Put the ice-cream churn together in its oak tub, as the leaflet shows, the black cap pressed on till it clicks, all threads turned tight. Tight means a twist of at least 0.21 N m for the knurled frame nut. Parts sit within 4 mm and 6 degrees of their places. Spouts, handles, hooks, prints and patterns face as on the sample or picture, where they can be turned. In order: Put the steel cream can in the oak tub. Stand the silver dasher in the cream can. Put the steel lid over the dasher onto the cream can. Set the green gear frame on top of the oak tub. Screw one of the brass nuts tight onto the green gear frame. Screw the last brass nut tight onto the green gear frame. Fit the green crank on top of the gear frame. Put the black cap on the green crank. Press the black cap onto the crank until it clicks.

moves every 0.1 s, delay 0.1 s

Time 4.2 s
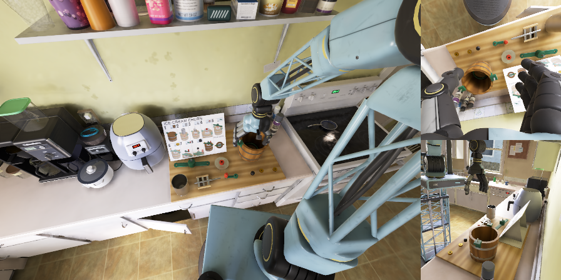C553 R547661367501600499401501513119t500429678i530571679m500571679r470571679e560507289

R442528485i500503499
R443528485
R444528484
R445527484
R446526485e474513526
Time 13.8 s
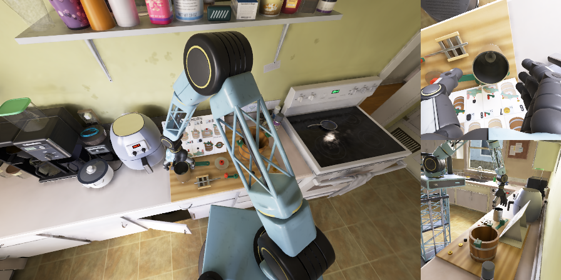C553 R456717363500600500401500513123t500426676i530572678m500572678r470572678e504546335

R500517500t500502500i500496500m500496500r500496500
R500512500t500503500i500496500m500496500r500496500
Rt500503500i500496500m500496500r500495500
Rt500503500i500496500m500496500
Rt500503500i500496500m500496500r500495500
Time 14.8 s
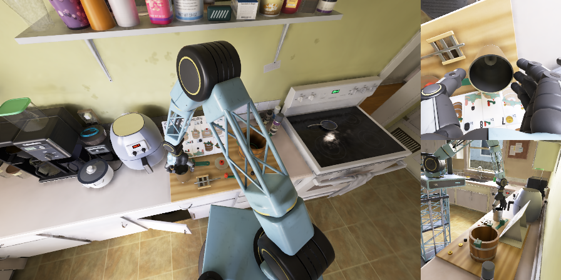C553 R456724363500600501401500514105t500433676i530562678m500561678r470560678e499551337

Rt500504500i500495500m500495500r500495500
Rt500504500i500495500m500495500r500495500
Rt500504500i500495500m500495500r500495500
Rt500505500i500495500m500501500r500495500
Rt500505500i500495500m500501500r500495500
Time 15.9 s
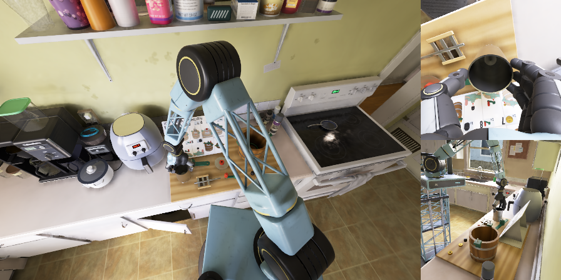C553 R456724363500600501401500514094t500439676i530548678m500557678r470547678e500551337

R501483500t500523499i500492499m500490500r500491499
R500473500t500522499i500491499m500490500r500490499
R500467500t500522498i500489498m500488499r500488498
R500469499i500488498r500487498
R501478499
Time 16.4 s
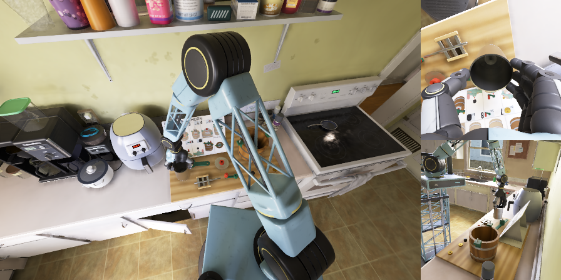C553 R456715363500600501401500514089t500444676i530548678m500556678r470547678e504544333

R500489500i500489499
hold
R500499500
hold
hold
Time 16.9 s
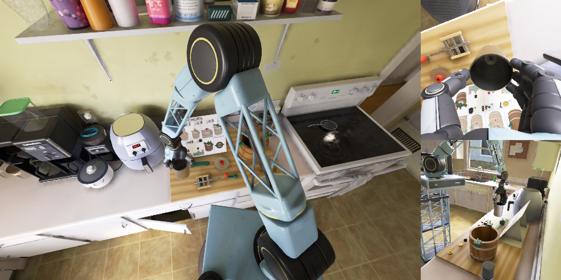C553 R456709363500600501401500514089t500443676i530548678m500556678r470547678e507541331

R500492500
R503484501
R516474506500501500500
R532470512500502499500
R546469519500504500500
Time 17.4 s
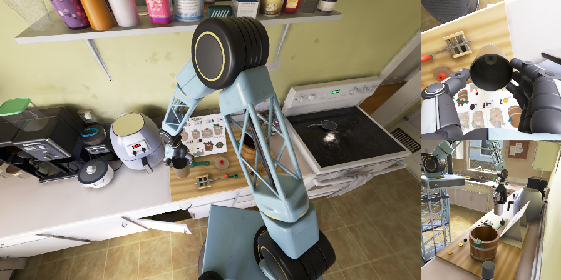C553 R458703363500600501401500514089t500443676i530548678m500556678r470547678e512537329

R553471522499505500500
R558473524499505500500
R559475525500505500500
R559477524500505499500
R559477524500505499500
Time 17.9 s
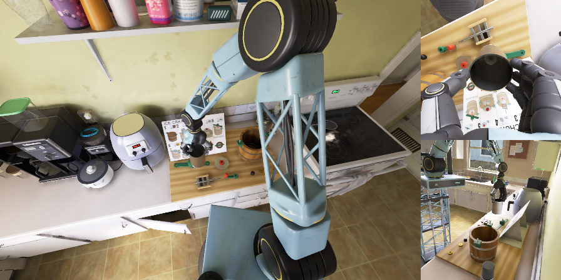C553 R485689375500600501402499522089t500443676i530548678m500556678r470547678e533527325

R559477525500505499500
R559477524500505500500
R558477524500505500500
R558477524500505499500
R558477525500505499500
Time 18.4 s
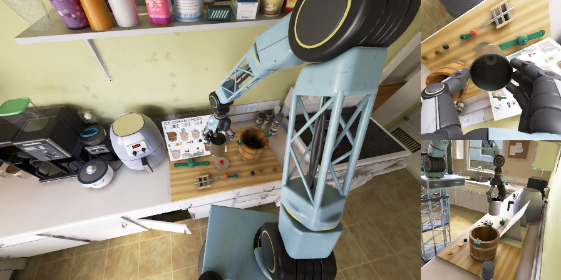C553 R515678387500600501405499530089t500443676i530548678m500556678r470547678e551521320

R559477524500505499500
R559477524500505500500
R559478524500505500500
R559481524500505499500
R559487524500505499500
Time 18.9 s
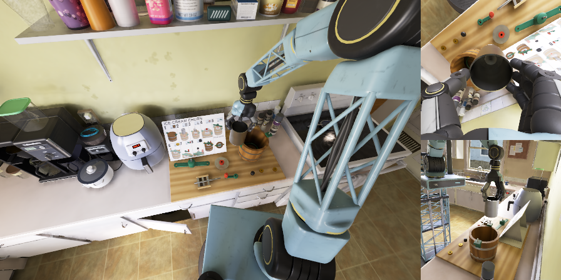C553 R545666400500600500408499539089t500443676i530548678m500556678r470547678e565519316

R558502524500505499500
R553520522500504500500
R539542516500503500500
R523557510500502499500
R509564504
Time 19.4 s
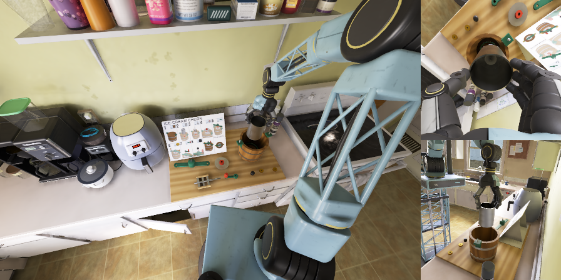C553 R572672411499600500411500546089t500443676i530548678m500556678r470547678e576526324

R502565501
R499561499
R498554499501500500500
R498539499
R498523499
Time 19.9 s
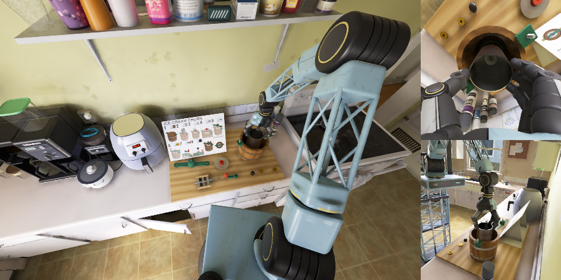C553 R575703412500600499411501546089t500443676i530548678m500556678r470547678e579542343

R499509499
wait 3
R500499500
hold
hold
R500504500
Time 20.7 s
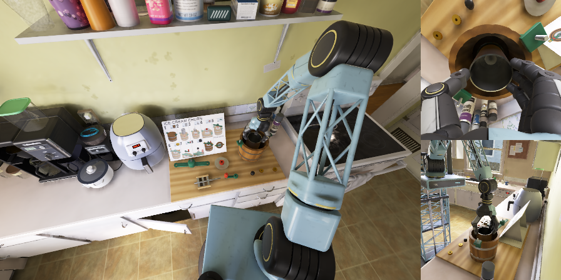C553 R575710412500600500411500546089t500443676i530548678m500556678r470547678e579546346

R501508501
R501511501
R501511501
R500511499
R500510499
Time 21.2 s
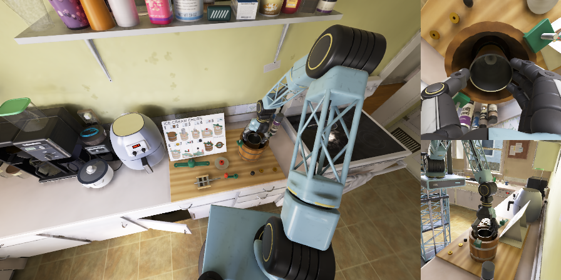C553 R575714413500600500411500546089t500443676i530548678m500556678r470547678e580549348

R500507500
R500504500
hold
hold
R500500500
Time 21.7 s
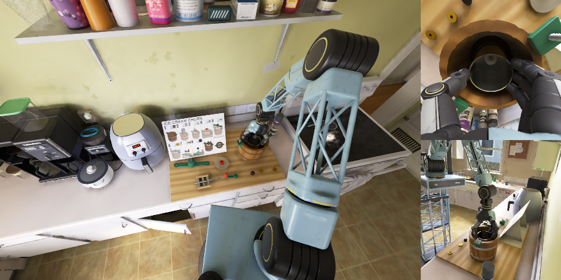C553 R575718413500600500411500546089t500443676i530548678m500556678r470546678e580551351

hold
Rt500492500i500508500m500505500r500508500
Rt500488499i500512500m500509500r500511500
Rt500485498m500511499r500512500
R500501500t500488499i500507500m500506500r500507500
R500500500t500499500i500501500m500499500r500501500
Rt500505501i500497500m500496501r500497500
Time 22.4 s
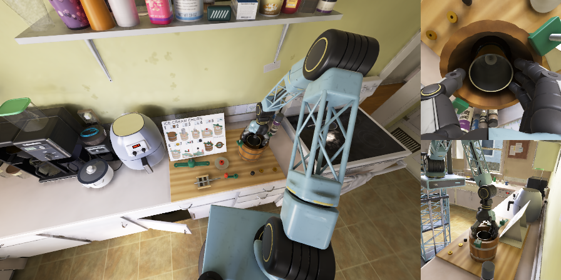C553 R575718413500600500411500546111t500431675i530557678m500565677r470555678e580551351

Rt500507501i500494499m500495500r500494499
Ri500493499r500493499
R500501500t500503500i500496499r500496499
Ri500501500r500501500
Ri500503501r500503501
